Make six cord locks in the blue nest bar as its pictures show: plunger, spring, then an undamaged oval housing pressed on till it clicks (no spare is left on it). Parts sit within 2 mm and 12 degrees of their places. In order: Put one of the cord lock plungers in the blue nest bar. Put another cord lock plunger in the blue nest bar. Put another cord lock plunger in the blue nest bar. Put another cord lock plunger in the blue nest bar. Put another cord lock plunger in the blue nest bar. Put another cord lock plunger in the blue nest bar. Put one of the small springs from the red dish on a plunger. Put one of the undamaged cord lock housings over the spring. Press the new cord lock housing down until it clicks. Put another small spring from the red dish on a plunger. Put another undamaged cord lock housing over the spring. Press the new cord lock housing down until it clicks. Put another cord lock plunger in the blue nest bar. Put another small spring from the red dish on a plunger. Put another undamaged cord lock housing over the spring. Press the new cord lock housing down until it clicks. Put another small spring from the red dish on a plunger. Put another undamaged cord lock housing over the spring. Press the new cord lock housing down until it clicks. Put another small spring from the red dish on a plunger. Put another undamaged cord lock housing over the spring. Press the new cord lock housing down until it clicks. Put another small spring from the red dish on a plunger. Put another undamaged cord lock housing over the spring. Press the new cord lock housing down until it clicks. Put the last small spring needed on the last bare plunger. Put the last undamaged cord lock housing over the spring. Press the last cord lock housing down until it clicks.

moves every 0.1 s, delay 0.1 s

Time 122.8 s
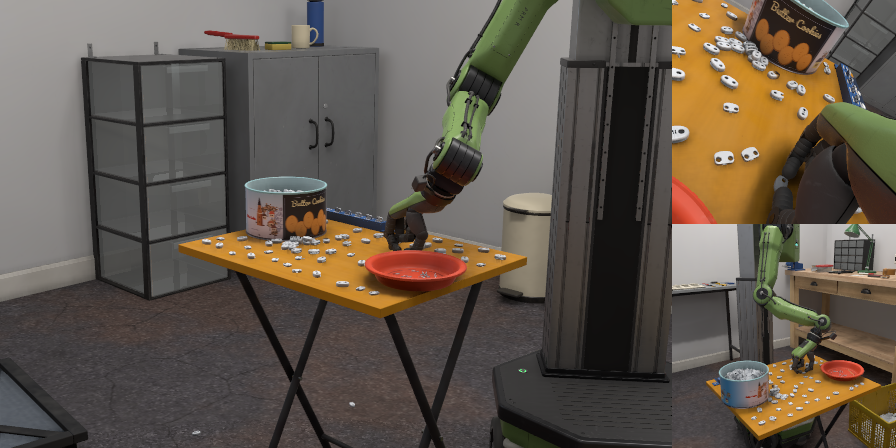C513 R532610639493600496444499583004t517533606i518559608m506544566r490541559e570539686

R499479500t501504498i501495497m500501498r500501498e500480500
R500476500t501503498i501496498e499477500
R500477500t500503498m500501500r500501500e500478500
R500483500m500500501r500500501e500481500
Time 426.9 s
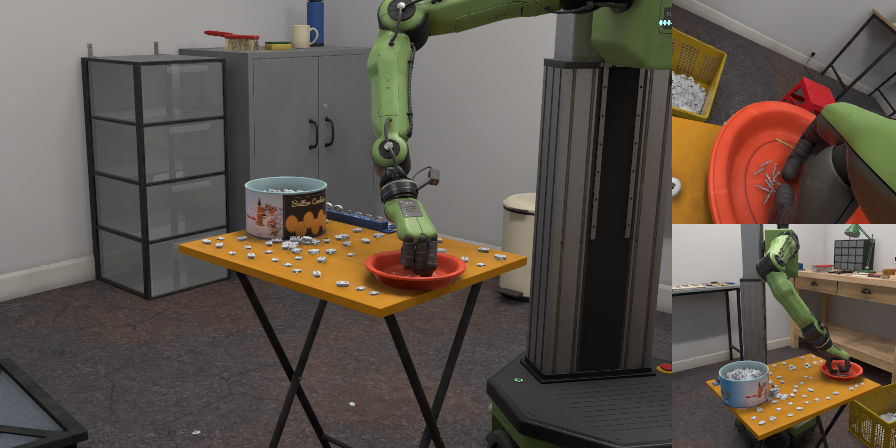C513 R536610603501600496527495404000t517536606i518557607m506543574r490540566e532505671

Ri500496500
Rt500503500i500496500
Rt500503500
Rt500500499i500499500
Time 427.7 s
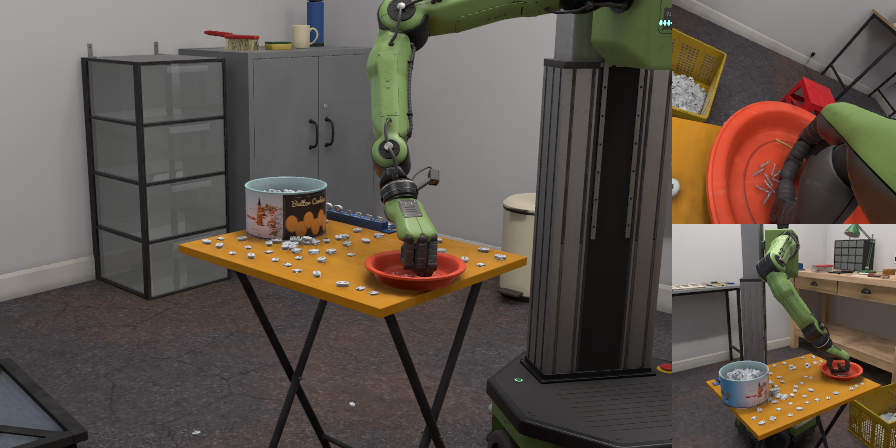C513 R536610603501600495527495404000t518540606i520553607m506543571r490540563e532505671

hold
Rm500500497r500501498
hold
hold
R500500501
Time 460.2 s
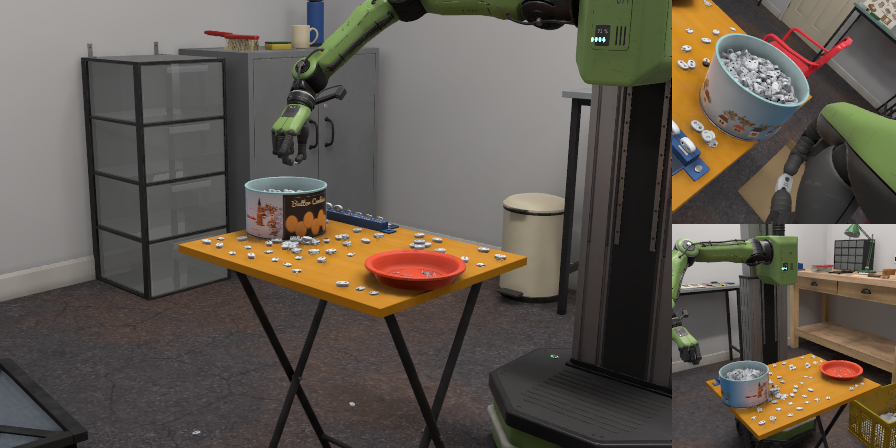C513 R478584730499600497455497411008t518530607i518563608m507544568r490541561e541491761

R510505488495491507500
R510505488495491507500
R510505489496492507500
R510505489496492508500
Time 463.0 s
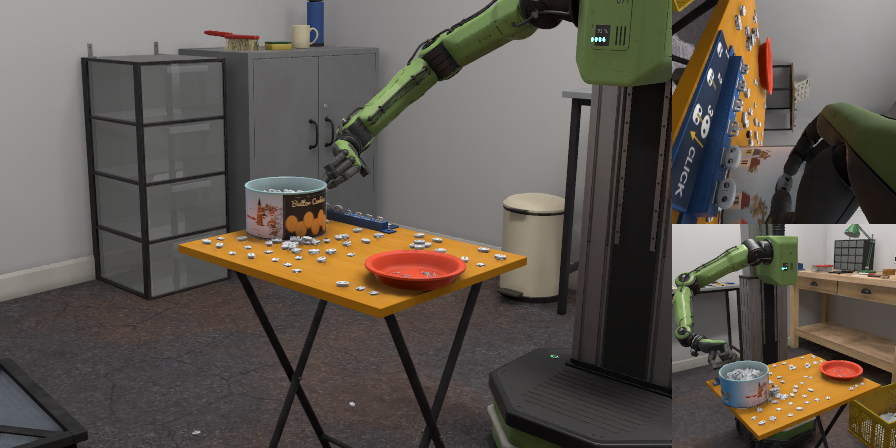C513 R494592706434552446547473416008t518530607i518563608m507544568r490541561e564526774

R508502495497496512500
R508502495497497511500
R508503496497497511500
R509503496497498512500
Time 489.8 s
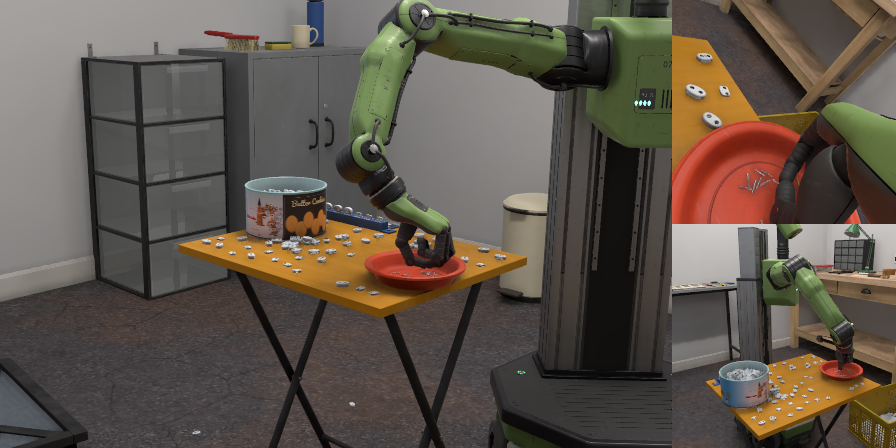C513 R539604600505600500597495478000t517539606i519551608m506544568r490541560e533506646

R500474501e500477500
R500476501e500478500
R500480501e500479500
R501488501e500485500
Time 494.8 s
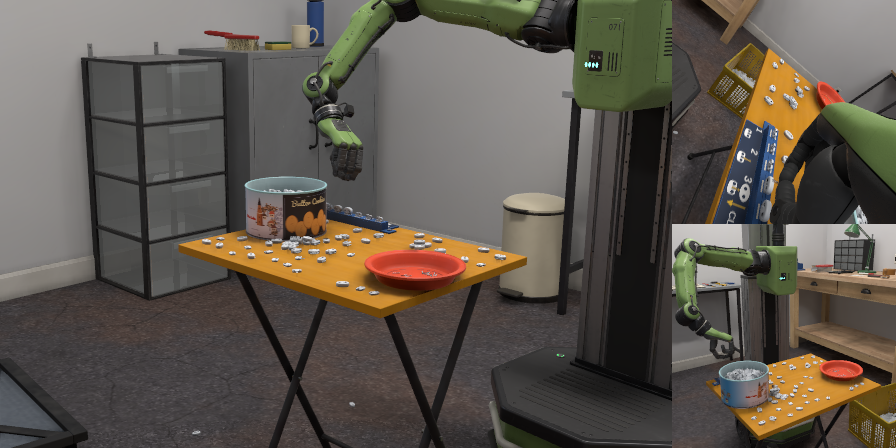C513 R506589710490598483555491417000t517539606i519551608m506544568r490541560e538491755

R500502495489498512500
R501502495489497511500
R501502495490498511500
R501502495490498512500
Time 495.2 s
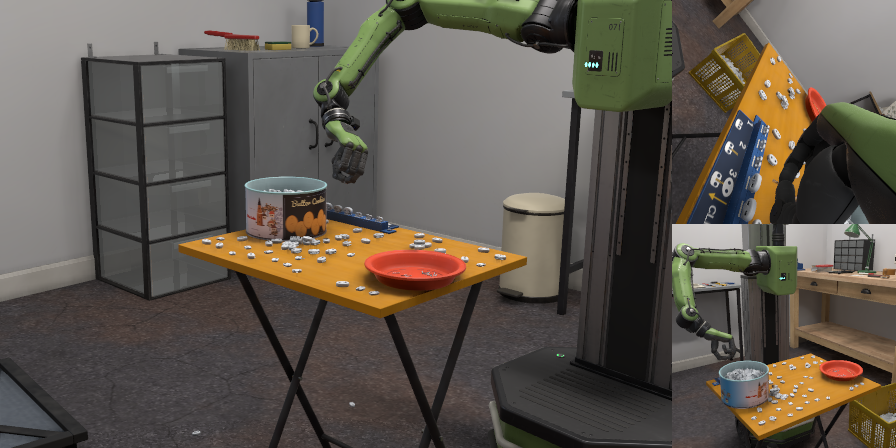C513 R505590707474591467560488421000t517539606i519551608m506544568r490541560e543496764

R501501495490498512500
R501501495490498511500
R502502494491499511500
R503502494491499511500
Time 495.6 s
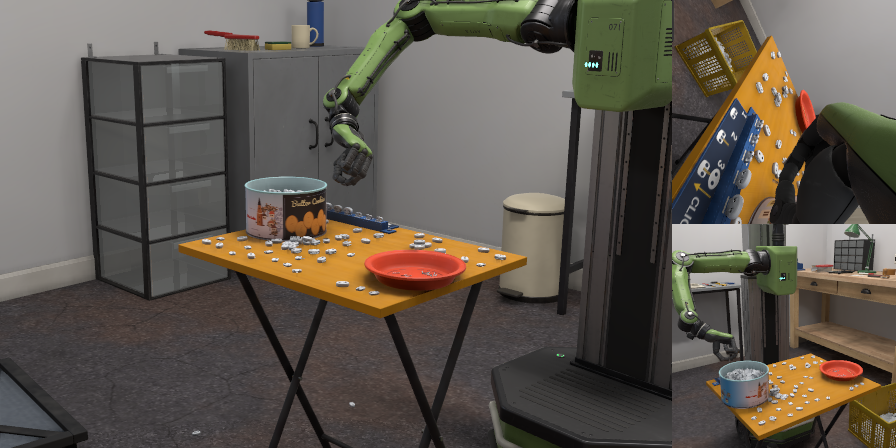C513 R505590705461580454564488424000t517539606i519551608m506544568r490541560e548502771

R503501494491499511500
R503501494491499511500
R503501494491499512500
R503502494492499512500
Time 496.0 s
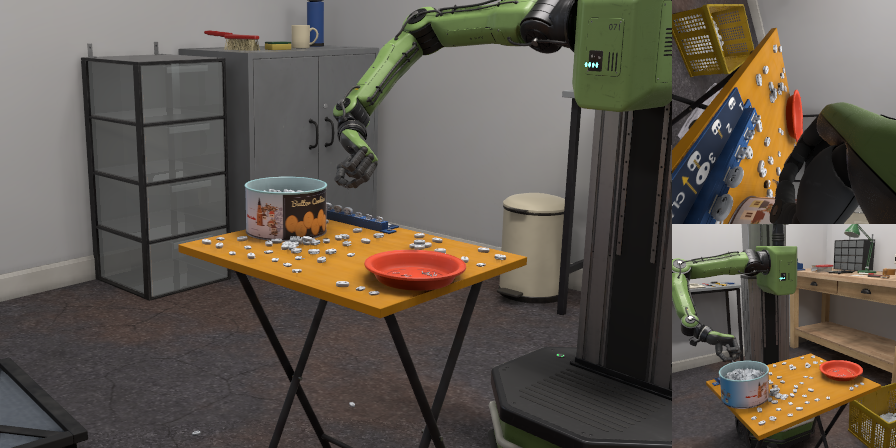C513 R505590702449566444567489427000t517539606i519551608m506544568r490541560e554511777

R503501494492500511500
R504501494492500511500
R504502494492500511500
R505502494492500511500
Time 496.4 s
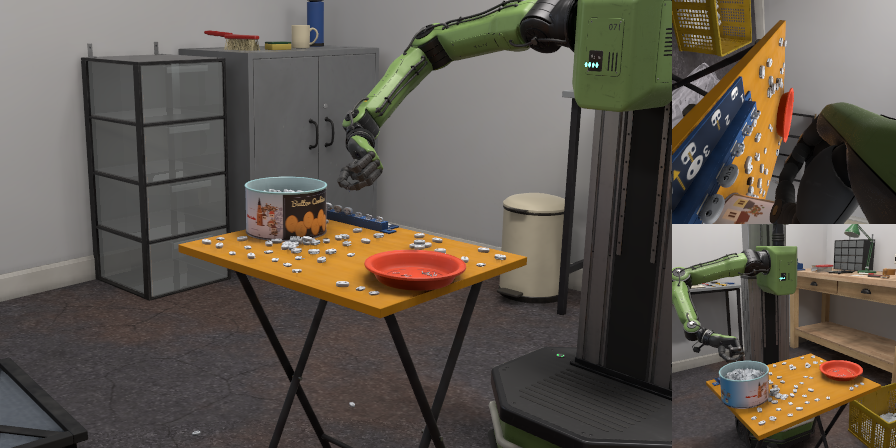C513 R507590699440549437569492428000t517539606i519551608m506544568r490541560e560520781

R505502494492501511500
R505502494493501511500
R506503495494501511500
R507504496494501511500
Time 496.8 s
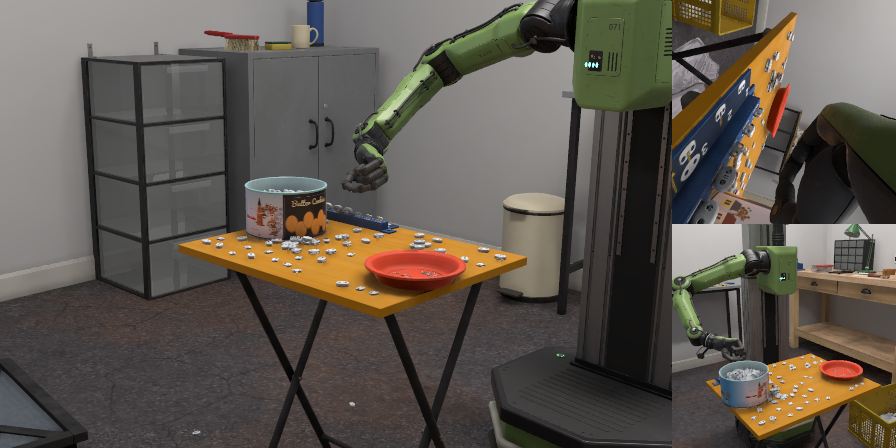C513 R508590696433532433569496428000t517539606i519551608m506544568r490541560e567530782

R507504496493502510500
R506505497494502509500
R506505498496502507500
R505504499497501505500
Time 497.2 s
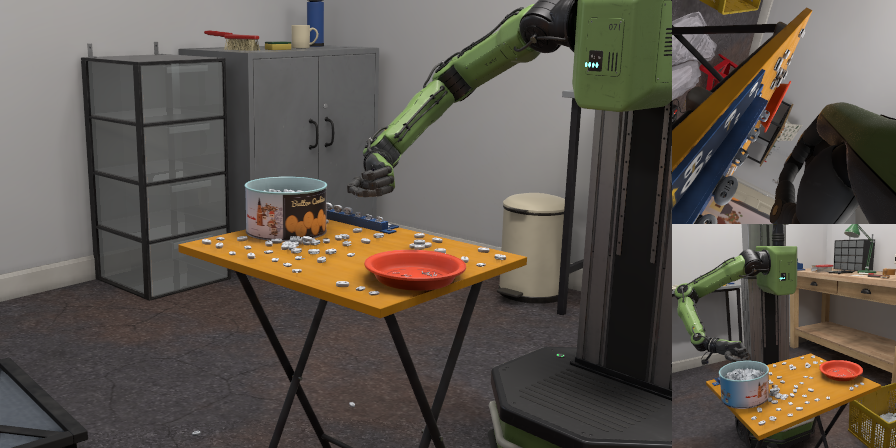C513 R511592695427516433568500426000t517539606i519551608m506544568r490541560e574539783

R504503499498501504500
hold
hold
hold
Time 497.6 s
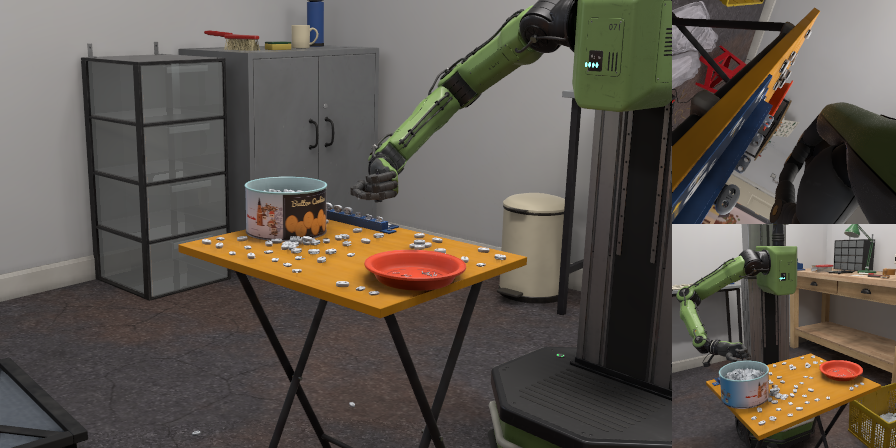C513 R512593695426511434567501425000t517539606i519551608m506544568r490541560e577543782

R500502500
R500507500e500507500
R500511500e500512500
R500511500e500511500
hold
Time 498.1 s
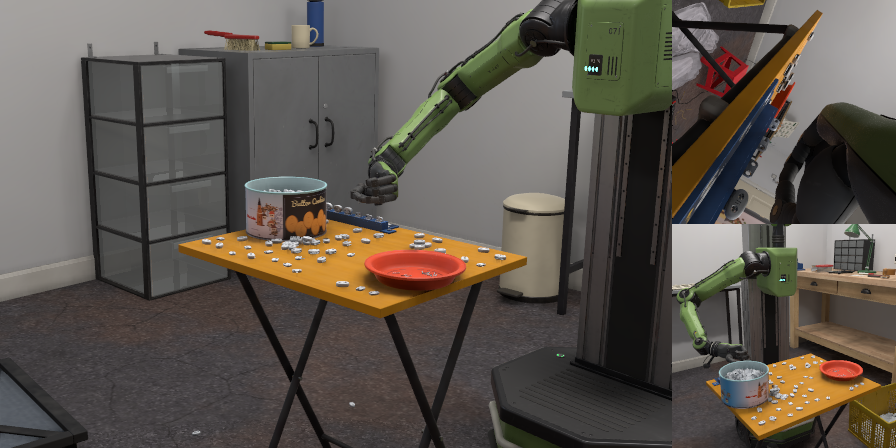C513 R512595695426511434567501425000t517539606i519551608m506544568r490541560e577546782

hold
hold
hold
R500502500500502500500
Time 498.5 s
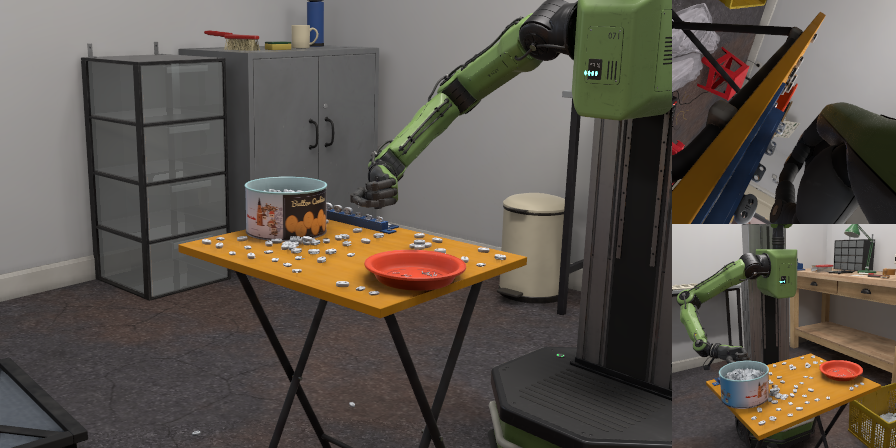C513 R512597695426511434567501425000t517539606i519551608m506544568r490541560e577547782

R500505500500503500500
R500505500500503500500
R500505499501502500500
R500504499501502500500
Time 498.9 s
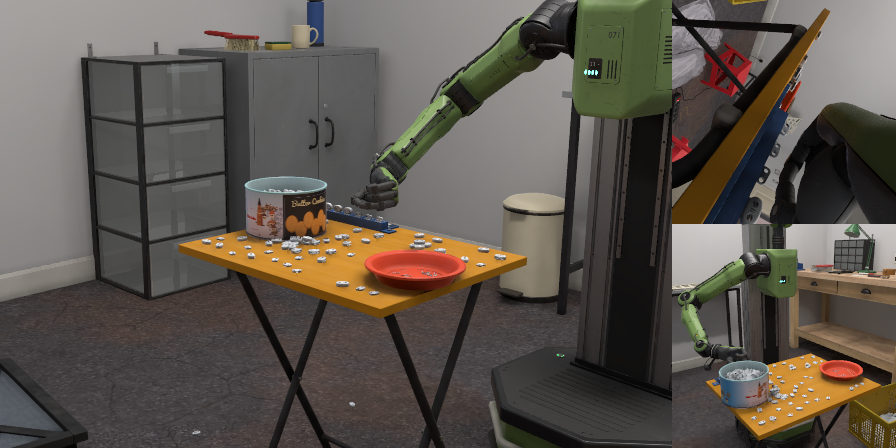C513 R512598695424511436564501423000t517539606i519551608m506544568r490541560e579549782

hold
R500501501
hold
hold
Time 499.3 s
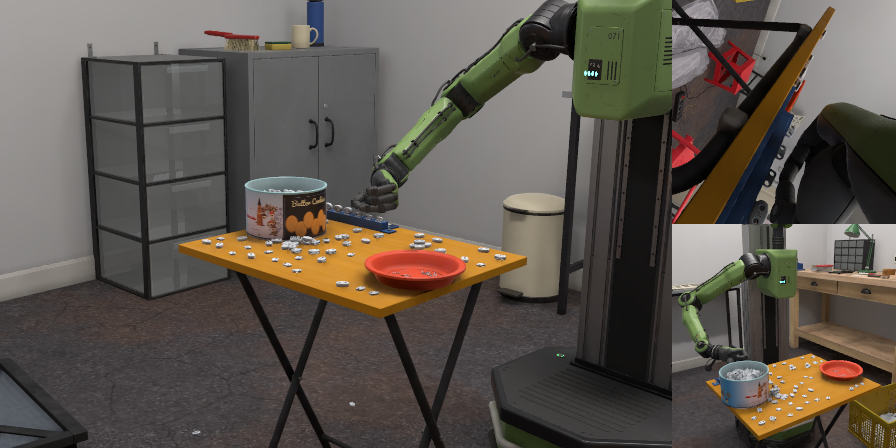C513 R512599695423511438563502422000t517539606i519551608m506544568r490541560e579550782

hold
hold
R501500500
hold
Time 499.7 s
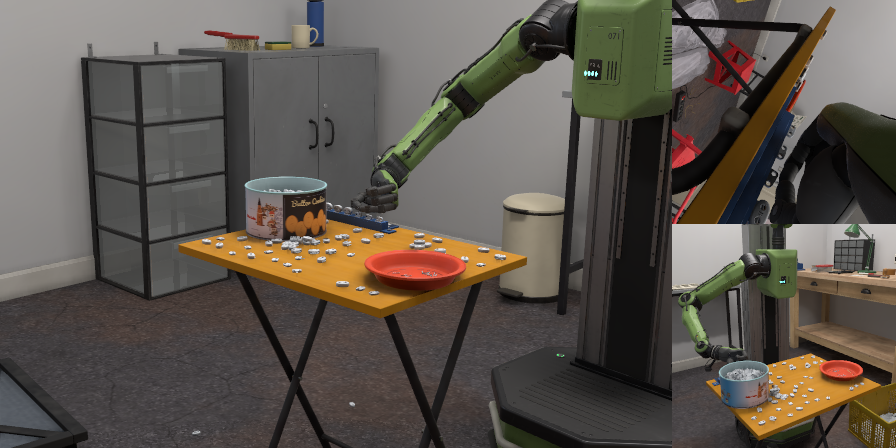C513 R512600695423511438563502422000t517539606i519551608m506544568r490541560e579550782

R501500499
hold
hold
hold
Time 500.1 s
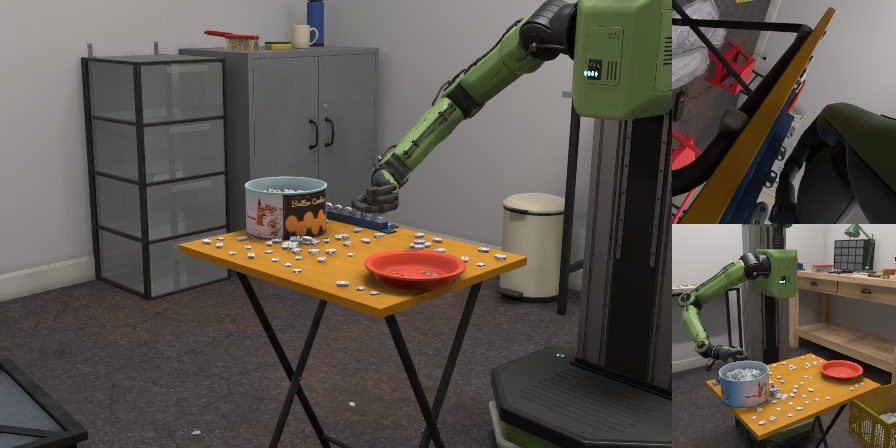C513 R512600695422511438563502422000t517539606i519551608m506544568r490541560e579550782

hold
R500500501499500500500
hold
hold
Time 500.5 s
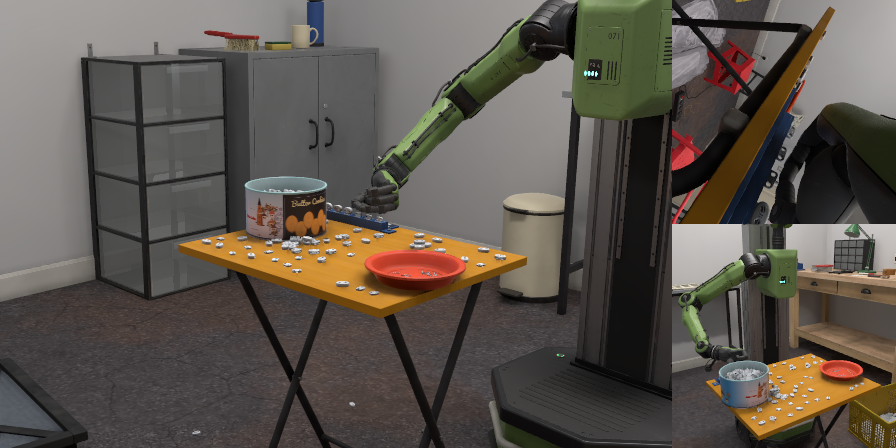C513 R512600695422511438563501422000t517539606i519551608m506544568r490541560e580550782

hold
Rt500502499i501497498m500500499r500501499
Rt500501499i500499499r500500499
Rt500499500i500501500m500500501r500499500
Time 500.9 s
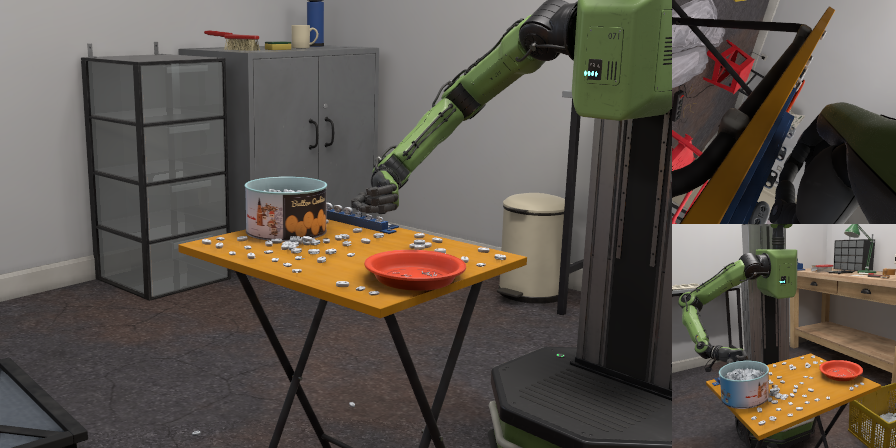C513 R512600695423511438563501422000t517539606i519551608m506544567r490542560e580550782

Rt500498500i500502500m500500501r500499501
Rt500497500i500503500
Rt500494501i499509500m500500502r500500502
Rt500496500m500499503r500500504
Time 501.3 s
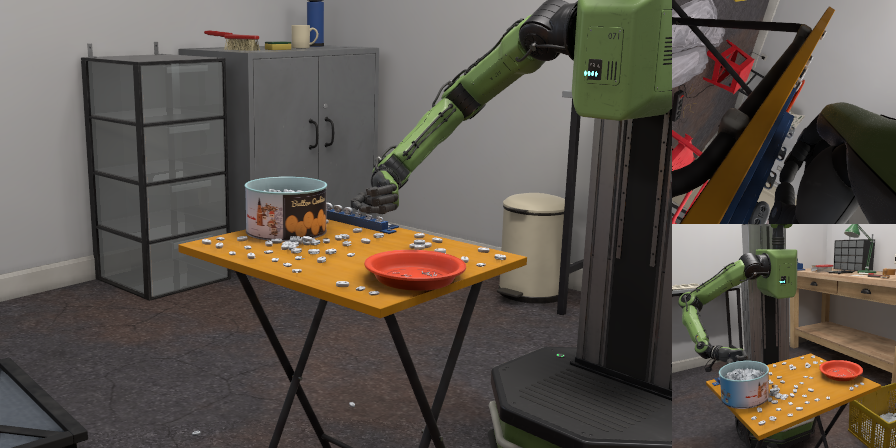C513 R512600695423511438563501422000t517537606i519554607m506544568r490541560e580550782

Rm500499504r500500504
Rt500499500r500500503
Rm500500502r500500502
Rm500501502
hold
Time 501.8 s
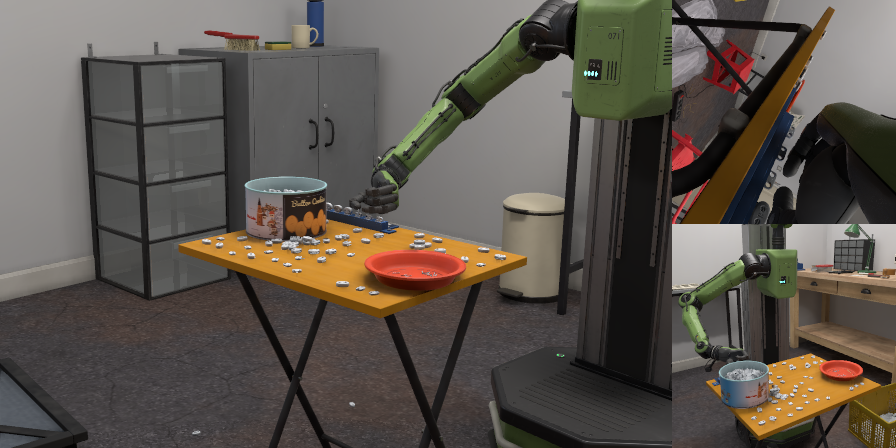C513 R512600695423511438563501422004t517533606i518561608m506543573r490541566e580550782

hold
Rm500500501
R500499500
R501497501500498500500
R501495502500496500500
R501492502500495499500
R501490502499494499500
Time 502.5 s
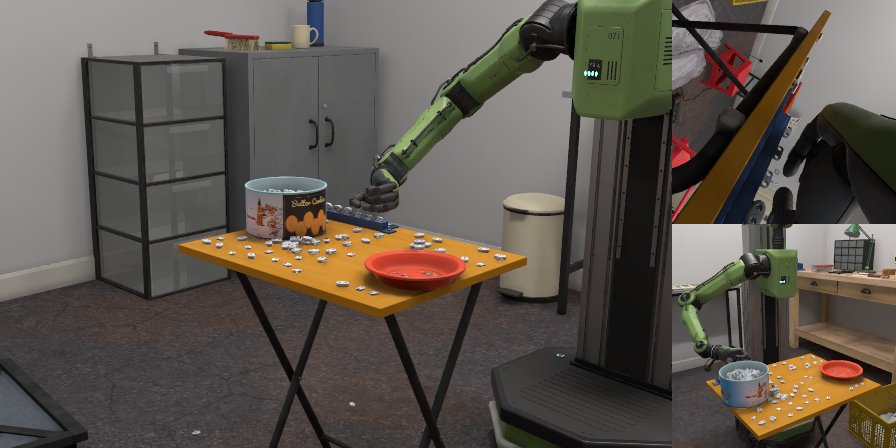C513 R512599695424511435565501424005t517533606i518561608m506543574r490541566e578549782

hold
R500497501500499500500
hold
hold
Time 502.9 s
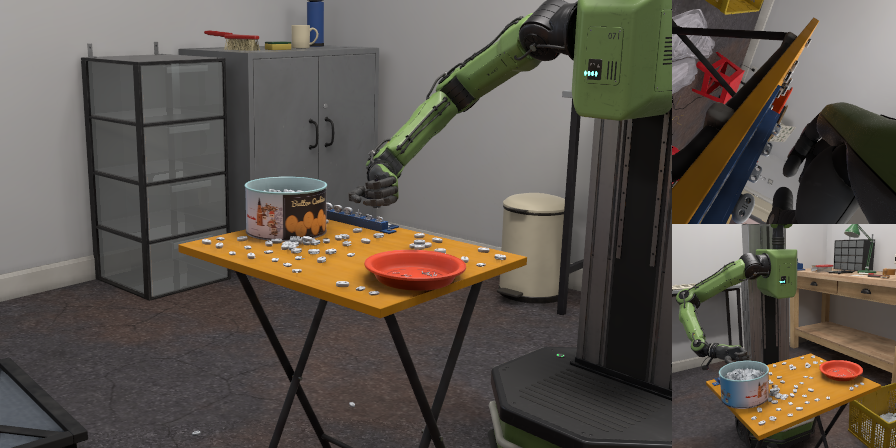C513 R513596696428511431569500428005t517533606i518561608m506543574r490541566e576546783

hold
R500495500e500496500
R501487500e500487500
R501478500e499479500
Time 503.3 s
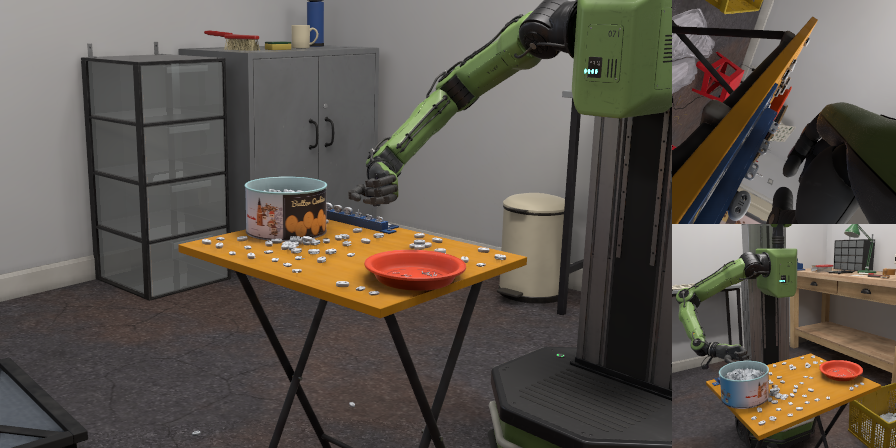C513 R513594696428511431569500428005t517533606i518561608m506543574r490541566e576545783

R501474500e498476500
R500473500e498475500
R500477500e500477500
R501483500e501483500
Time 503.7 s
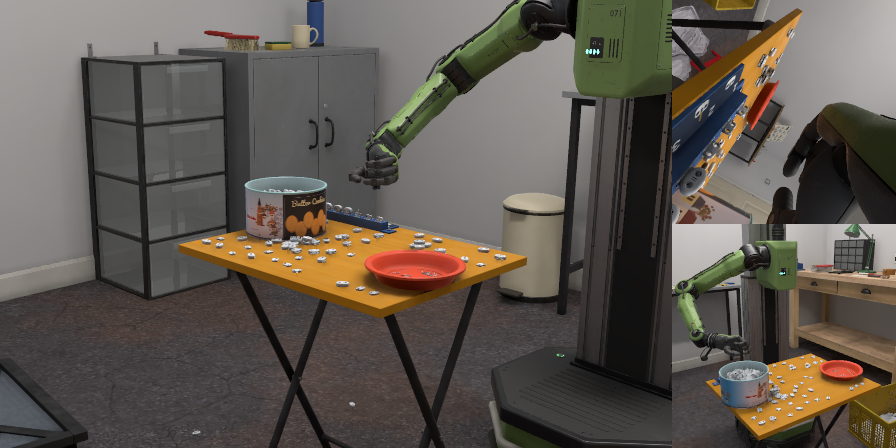C513 R513584695429511431570500428005t517533606i518561608m506543574r490541566e576535783

hold
hold
hold
hold
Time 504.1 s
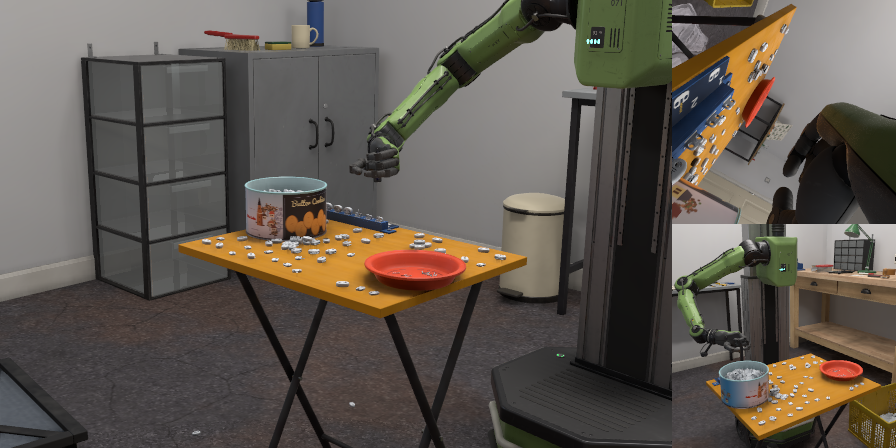C513 R513581696428511431569500428005t517533606i518561608m506543574r490541566e576531783

R500499500
hold
R500499500 B500500507
B500500521
R500499499 B500500538
